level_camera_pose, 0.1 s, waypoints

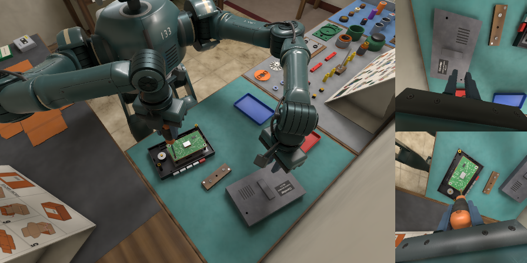R -104 475 324, 0 100 3, 95 1 -30, 32. L 178 565 266, 0 100 0, -45 0 89, 18. Base. Camera 676, -4 83 56, 100 5 0
R474619331500600503595501470032 L544641316500600500455500589018 B500500500

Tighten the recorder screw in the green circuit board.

R474619331502600502533501406001 L544641316500600499455501589018
